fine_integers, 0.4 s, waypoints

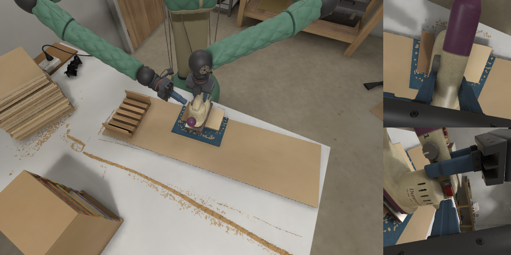R 773 -90 972, 60 77 -22, 14 17 98, 0. L 751 -14 957, 0 0 -100, 42 91 0, 34. Base. Camera 1306 -76 1669, -49 1 -87, 8 100 -3
77338,-8967,97165,7088,20665,16528,0,75083,-1438,95699,6762,30675,45,3444,0,0,0

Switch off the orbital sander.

76927,-9763,97151,7103,20670,16532,0,74592,-2200,95143,6786,30699,9,2443,9,6,1
